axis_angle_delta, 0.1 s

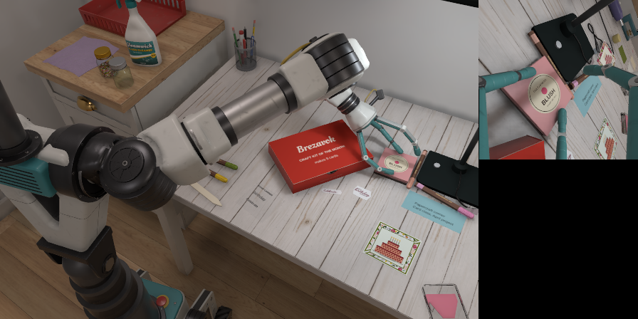R 544 -671 44, -17 -78 -60, -93 -8 36, 84, tips 0 -45 199, 43 25 200, -39 31 199. Base. Camera -281 -529 882, 62 26 -74, 32 -94 -6

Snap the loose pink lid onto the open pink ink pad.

position: -0.4 -0.2 0.0; rotation: 0.39 0.92 0.03 2.0; gripper: 9.5; thumb: 0.0 -1.4 0.1; index: 0.0 0.0 0.0; middle: -1.1 -1.3 0.1
base: 0.0 0.0 0.0
